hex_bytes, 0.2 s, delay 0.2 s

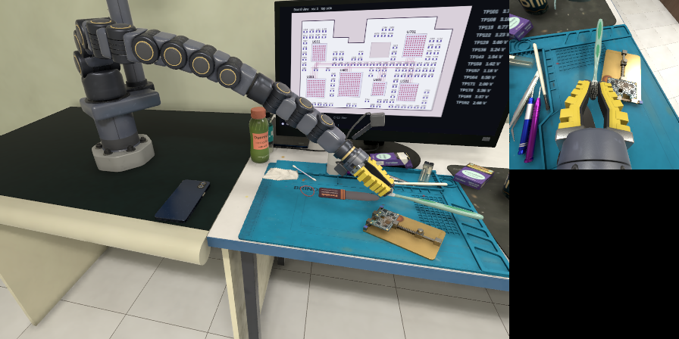R 247 342 511, 69 55 -47, -56 0 -83, 5. Camera 395, -2 50 87, 100 5 0

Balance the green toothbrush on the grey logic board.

73989D7707B97F6812FEC
